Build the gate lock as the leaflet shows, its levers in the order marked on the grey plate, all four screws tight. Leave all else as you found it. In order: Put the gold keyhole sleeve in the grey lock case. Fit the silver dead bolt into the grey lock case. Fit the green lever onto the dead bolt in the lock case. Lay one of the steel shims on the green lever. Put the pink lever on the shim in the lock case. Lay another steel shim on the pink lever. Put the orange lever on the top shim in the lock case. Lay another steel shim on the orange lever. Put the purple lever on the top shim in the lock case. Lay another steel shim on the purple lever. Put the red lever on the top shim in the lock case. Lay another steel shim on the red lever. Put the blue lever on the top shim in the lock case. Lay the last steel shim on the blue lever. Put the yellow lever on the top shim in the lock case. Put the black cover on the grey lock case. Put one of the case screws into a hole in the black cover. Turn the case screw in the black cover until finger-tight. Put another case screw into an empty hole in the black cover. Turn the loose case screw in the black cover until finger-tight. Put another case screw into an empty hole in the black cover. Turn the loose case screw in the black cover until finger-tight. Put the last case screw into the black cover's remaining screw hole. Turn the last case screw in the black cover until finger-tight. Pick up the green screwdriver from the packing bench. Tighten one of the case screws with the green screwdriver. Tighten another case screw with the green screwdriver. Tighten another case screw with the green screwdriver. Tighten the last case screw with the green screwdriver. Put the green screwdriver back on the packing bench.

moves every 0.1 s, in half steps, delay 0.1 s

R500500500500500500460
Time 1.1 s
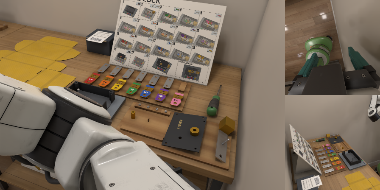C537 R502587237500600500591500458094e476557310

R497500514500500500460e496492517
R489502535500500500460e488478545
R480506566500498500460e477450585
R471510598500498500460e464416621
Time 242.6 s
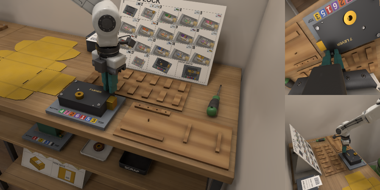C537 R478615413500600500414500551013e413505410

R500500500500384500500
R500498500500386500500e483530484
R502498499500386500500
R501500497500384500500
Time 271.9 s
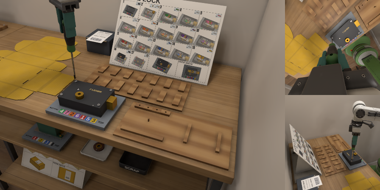C537 R447573424500600500576500435031e379523378

R500498500500388500500e505514497
R500500500500388500500e497490502
R500500500500388500500e499494503
R500500500500390500500e502506499
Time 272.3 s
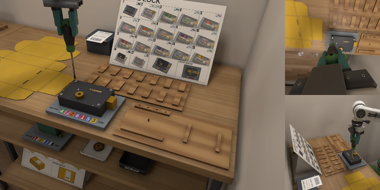C537 R447574425500600500599500511031e380524378

R502498499500390500500e500500500
R500498500500388500500e502504499
R500498500500388500500e498496501
R500500500500388500500e499502498
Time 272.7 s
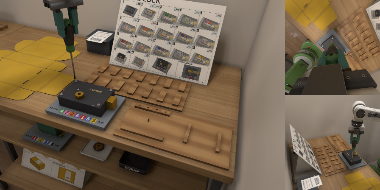C537 R447573425500600500561500579031e380524378

R499498498500388500500
R501498497500388500500e509532492
R502498499500396500500
R500500500500434500500
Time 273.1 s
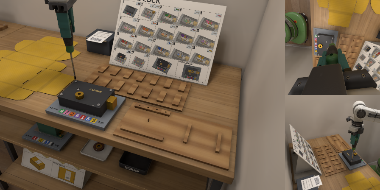C537 R447573424500600500494500600031e381528377

hold
hold
R500498500
R500498500500500500500
R498500501
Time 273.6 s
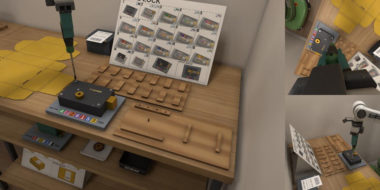C537 R447573425500600500465500594031e382531376

R497506502
R497508502
R498506501
R498506501
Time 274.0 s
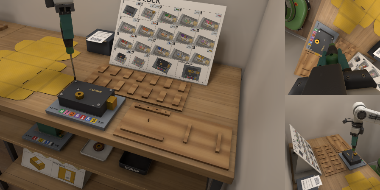C537 R446575425500600500465500594031e382531375

R500510500
R500510500500524500500e497490502
R503510501500568500500e491474508
R504510502501600502500e490468511
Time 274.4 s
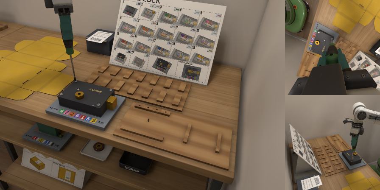C537 R446575425500600500477500597031e382531376

R504510502501610502500e490468511
R503510501500612500500e492468510
R503512501500614500500e492468510
R504512500501614502500e496468512
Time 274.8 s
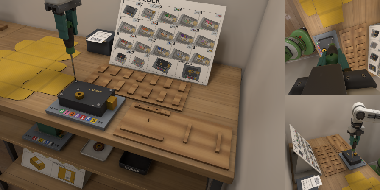C537 R447575425500600500562500579031e379521379

R504512500501614502500e497472511
R503512498500612500500e495474508
R503512498502612499500e497474507
R503512498502614499500e496476505
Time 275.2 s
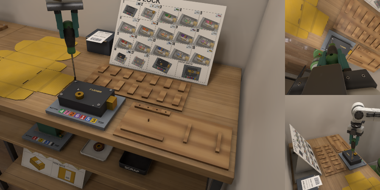C537 R447575425499600500600501509031e378514381

R502512496500614500500e495478503
R502512496499614498500e498480504
R502512496499614498500e498480504
R502512496499614498500e498478504
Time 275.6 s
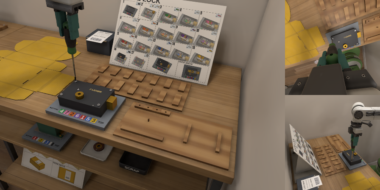C537 R447575425499600500574501433031e378508382

R501512494499614498500
R501512494499612498500
R501512494499612498500e499514494
R500512496497614499500e499518494
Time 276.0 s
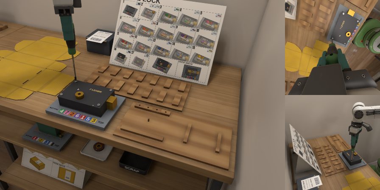C537 R447575424499600501513501401031e377504383

R500512496497614499500e499502498
R498512497497614499500e499500498
R498512497497614499500e499516494
R498512497497614502500
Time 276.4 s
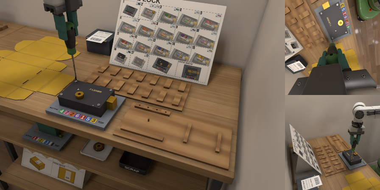C537 R447575424500600502436501423031e377505382

R496512498497612502500
R496512498497612502500e503508501
R496512498497614502500e501516497
R496512498498614504500e502500503
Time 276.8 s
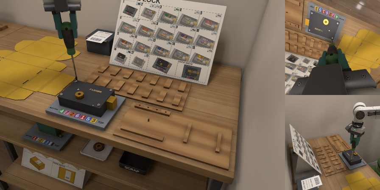C537 R447575425501600502400501504031e376506381

R497512499498612504500e505492509
R497512499498588504500e507502507
R497512499498546504500e504512502
Re504510502
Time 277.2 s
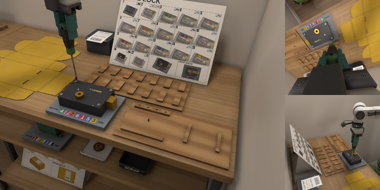C537 R447575425501600501420500560031e376505381

hold
hold
R496504498
R496498498
R498494497
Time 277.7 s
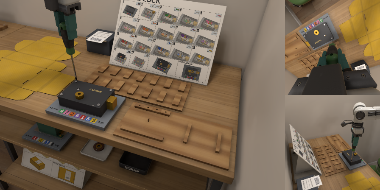C537 R446575425501600501420500560031e376506381

R502490499500498500500
R500490500500488500500
R500490500500474500500
R500494500500446500500
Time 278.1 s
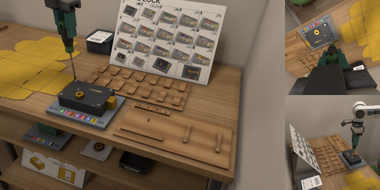C537 R446574425500600500417500555031e376505382

R500498500500422500500e501512497
R500500500500404500500
R500500500500394500500
R502500499500390500500e502522496
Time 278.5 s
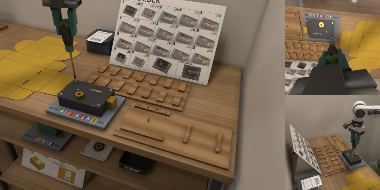C537 R446573425500600500401500489031e377509381

R500498500500388500500
R500498500500388500500
R500500500500388500500
R502500499500388500500e504524495
